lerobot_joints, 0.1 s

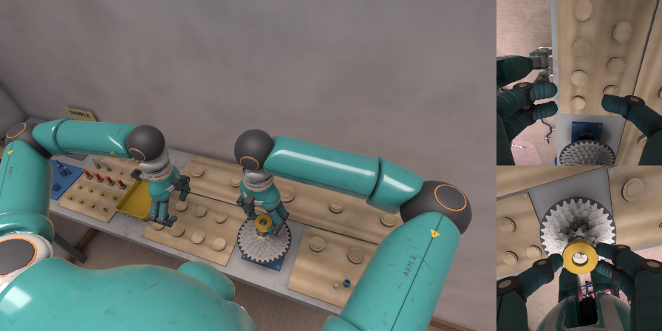R joints 89 43 -61 119 94 -99 -164, 339 -51 153, 0 0 -100, -19 -98 0, 37, tips 0 -27 145, 12 26 146, -12 26 146. L joints 80 66 -57 135 -83 96 86, 309 172 139, -1 2 -100, 100 -1 -1, 45, tips 0 32 130, 12 -30 131, -12 -31 131. Torso joints 481. Base. Camera 13 -206 749, 59 31 -74, 36 -93 -10
{"right_j1.pos": 89.3, "right_j2.pos": 43.3, "right_j3.pos": -60.6, "right_j4.pos": 119.4, "right_j5.pos": 94.5, "right_j6.pos": -98.9, "right_j7.pos": -164.3, "right_grip.pos": 29, "right_thumb_x.pos": 0.0, "right_thumb_y.pos": -27.4, "right_thumb_z.pos": 145.2, "right_index_x.pos": 11.5, "right_index_y.pos": 26.3, "right_index_z.pos": 146.4, "right_middle_x.pos": -11.5, "right_middle_y.pos": 26.4, "right_middle_z.pos": 146.4, "left_j1.pos": 80.2, "left_j2.pos": 65.9, "left_j3.pos": -56.9, "left_j4.pos": 134.6, "left_j5.pos": -82.8, "left_j6.pos": 96.2, "left_j7.pos": 85.9, "left_grip.pos": 36, "left_thumb_x.pos": 0.0, "left_thumb_y.pos": 32.0, "left_thumb_z.pos": 129.5, "left_index_x.pos": 11.5, "left_index_y.pos": -30.1, "left_index_z.pos": 130.6, "left_middle_x.pos": -11.5, "left_middle_y.pos": -30.5, "left_middle_z.pos": 130.9, "t1.pos": 481.4, "forward.pos": 0.0, "left.pos": 0.0, "turn_left.pos": 0.0}

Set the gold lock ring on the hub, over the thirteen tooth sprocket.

{"right_j1.pos": 87.7, "right_j2.pos": 42.4, "right_j3.pos": -61.9, "right_j4.pos": 119.8, "right_j5.pos": 91.7, "right_j6.pos": -97.6, "right_j7.pos": -164.3, "right_grip.pos": 18, "right_thumb_x.pos": 0.0, "right_thumb_y.pos": -21.0, "right_thumb_z.pos": 144.1, "right_index_x.pos": 11.5, "right_index_y.pos": 21.1, "right_index_z.pos": 145.5, "right_middle_x.pos": -11.5, "right_middle_y.pos": 21.2, "right_middle_z.pos": 145.5, "left_j1.pos": 80.4, "left_j2.pos": 66.0, "left_j3.pos": -56.8, "left_j4.pos": 134.7, "left_j5.pos": -82.7, "left_j6.pos": 96.2, "left_j7.pos": 86.0, "left_grip.pos": 36, "left_thumb_x.pos": 0.0, "left_thumb_y.pos": 32.7, "left_thumb_z.pos": 129.6, "left_index_x.pos": 11.5, "left_index_y.pos": -30.9, "left_index_z.pos": 130.6, "left_middle_x.pos": -11.5, "left_middle_y.pos": -30.6, "left_middle_z.pos": 130.8, "t1.pos": 481.2, "forward.pos": 0.1, "left.pos": -0.2, "turn_left.pos": 0.0}
